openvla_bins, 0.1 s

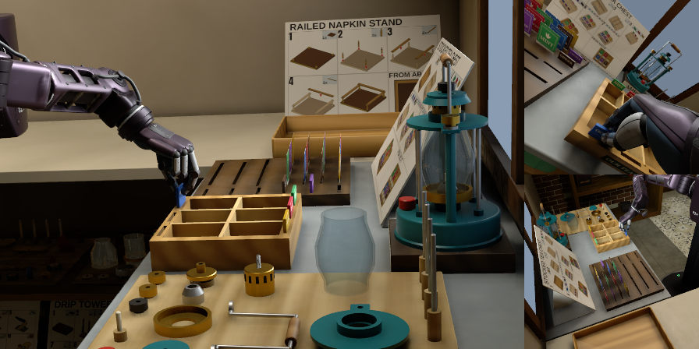R -135 21 1459, 14 95 26, 97 -8 -25, 1, tips 12 31 105, 20 44 106, 5 46 105, -9 36 48, -18 35 43. Base. Camera 1263, -6 -97 -24

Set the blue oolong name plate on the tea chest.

129 130 128 133 129 126 0 128 128 128 128 128 128 128 128 128 128 128 128 128 128 128 128 128 128
